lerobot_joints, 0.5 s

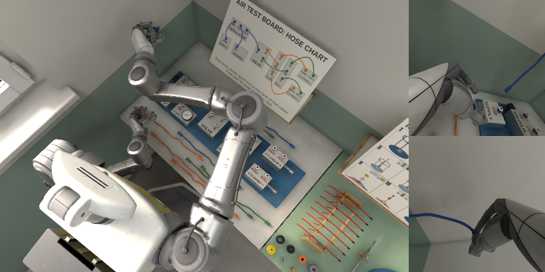R joints 97 12 -88 99 1 -70 53, 602 295 1209, 90 5 -43, 16 89 43, 0, tips 18 40 122, 19 62 123, 7 49 68, -11 47 60. L joints -21 22 -37 120 -62 -79 156, 418 302 846, 88 2 -48, 2 -100 0, 11, tips 17 -31 122, 18 -71 124, 7 -47 80, -11 -44 71. Torso joints 757. Base. Camera 182 -265 2036, 22 23 -95, 56 -83 -7
{"right_j1.pos": 96.8, "right_j2.pos": 11.5, "right_j3.pos": -87.8, "right_j4.pos": 99.4, "right_j5.pos": 1.4, "right_j6.pos": -70.2, "right_j7.pos": 52.9, "right_grip.pos": 0, "right_thumb_x.pos": 17.9, "right_thumb_y.pos": 39.5, "right_thumb_z.pos": 121.7, "right_index_x.pos": 19.0, "right_index_y.pos": 61.6, "right_index_z.pos": 123.0, "right_middle_x.pos": 7.1, "right_middle_y.pos": 48.7, "right_middle_z.pos": 67.7, "right_ring_x.pos": -10.8, "right_ring_y.pos": 47.1, "right_ring_z.pos": 60.3, "left_j1.pos": -21.2, "left_j2.pos": 21.9, "left_j3.pos": -36.8, "left_j4.pos": 120.3, "left_j5.pos": -61.9, "left_j6.pos": -78.6, "left_j7.pos": 156.3, "left_grip.pos": 11, "left_thumb_x.pos": 16.5, "left_thumb_y.pos": -31.4, "left_thumb_z.pos": 122.3, "left_index_x.pos": 18.0, "left_index_y.pos": -70.7, "left_index_z.pos": 123.8, "left_middle_x.pos": 6.8, "left_middle_y.pos": -46.8, "left_middle_z.pos": 80.2, "left_ring_x.pos": -10.8, "left_ring_y.pos": -43.7, "left_ring_z.pos": 70.9, "t1.pos": 756.7, "forward.pos": 0.0, "left.pos": 0.0, "turn_left.pos": 0.0}

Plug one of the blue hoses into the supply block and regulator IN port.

{"right_j1.pos": 96.8, "right_j2.pos": 11.5, "right_j3.pos": -87.8, "right_j4.pos": 99.4, "right_j5.pos": 1.4, "right_j6.pos": -70.2, "right_j7.pos": 52.9, "right_grip.pos": 0, "right_thumb_x.pos": 20.8, "right_thumb_y.pos": 66.2, "right_thumb_z.pos": 106.8, "right_index_x.pos": 24.1, "right_index_y.pos": 38.4, "right_index_z.pos": 109.3, "right_middle_x.pos": 7.1, "right_middle_y.pos": 47.9, "right_middle_z.pos": 67.9, "right_ring_x.pos": -10.8, "right_ring_y.pos": 47.2, "right_ring_z.pos": 60.3, "left_j1.pos": -21.2, "left_j2.pos": 21.9, "left_j3.pos": -36.8, "left_j4.pos": 120.3, "left_j5.pos": -61.9, "left_j6.pos": -78.6, "left_j7.pos": 156.3, "left_grip.pos": 11, "left_thumb_x.pos": 16.2, "left_thumb_y.pos": -30.7, "left_thumb_z.pos": 122.4, "left_index_x.pos": 18.0, "left_index_y.pos": -70.4, "left_index_z.pos": 123.8, "left_middle_x.pos": 6.6, "left_middle_y.pos": -46.7, "left_middle_z.pos": 80.6, "left_ring_x.pos": -10.8, "left_ring_y.pos": -44.0, "left_ring_z.pos": 70.6, "t1.pos": 756.7, "forward.pos": 0.0, "left.pos": -0.1, "turn_left.pos": 0.0}
